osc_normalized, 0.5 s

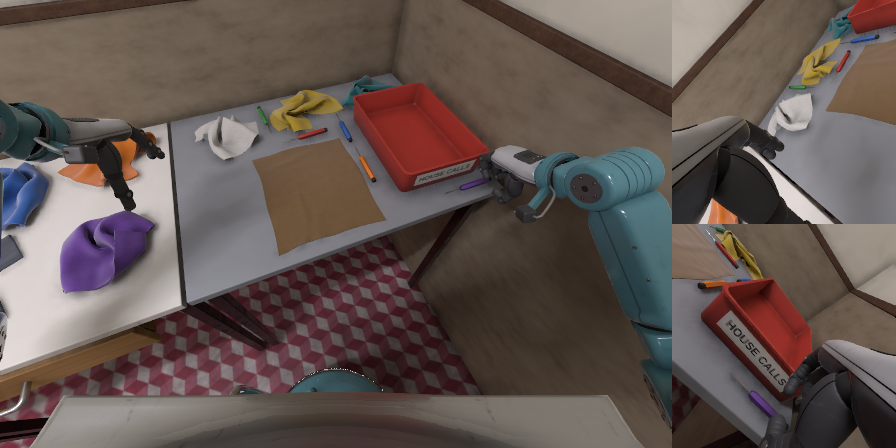R 537 -328 73, 24 -10 -97, 93 30 20, 14, tips 17 25 106, 18 65 107, 6 43 73. L 481 334 160, 0 0 -100, -100 0 0, 96, tips 15 12 123, 21 -106 124, 4 -106 125. Base. Head 0 57. Camera 169 0 493, 54 0 -84, 0 -100 0

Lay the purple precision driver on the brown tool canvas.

[0.091, -0.074, -0.054, -0.012, -0.008, 0.043, 0.71, 0.000, 0.005, 0.008, -0.006, 0.020, 0.006, 0.000, -0.001, 0.006, 0.000, 0.000, 0.000, 0.000, 0.000, 0.000, -1.00, 0.000, 0.000, 0.000, 0.000, 0.000, 0.000, 0.000, 0.000, 0.000, 0.000, 0.000, 0.000, 0.000, 0.000]
